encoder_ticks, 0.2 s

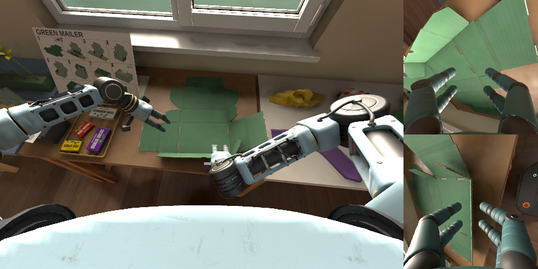R joints 69 26 -118 131 22 -92 -61, 320 -59 870, 52 -1 -85, -85 2 -52, 30, tips 19 -23 131, 19 23 131, -19 23 131, -19 -23 131. L joints 60 57 -82 99 93 -56 -89, 464 169 886, 4 -47 -88, 55 75 -37, 50, tips 19 33 131, 19 -33 131, -19 -33 131, -19 33 131. Torso joints 763. Base. Head 0 62. Camera 118 2 1443, 47 0 -88, 0 -100 0
2831,2343,705,3537,2300,1006,1350,30,19,-23,131,19,23,131,-19,23,131,-19,-23,131,2727,2695,1118,3170,3107,1408,1032,50,19,33,131,19,-33,131,-19,-33,131,-19,33,131,763,0,0,2048,2049,2753

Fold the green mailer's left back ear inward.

2831,2343,704,3538,2299,1007,1350,30,19,-23,131,19,23,131,-19,23,131,-19,-23,131,2698,2635,1145,3007,3220,1421,994,50,19,33,130,19,-33,131,-19,-34,131,-19,34,130,762,0,0,2048,2048,2753
